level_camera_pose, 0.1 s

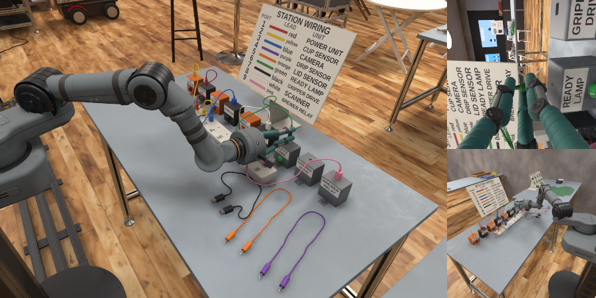R 208 571 803, 82 13 56, 28 75 -60, 17. Base. Camera 694, 0 62 78, 100 0 0
R552643451582513556528575440017 B500500500

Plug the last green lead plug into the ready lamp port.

R552644451582514556528575440000
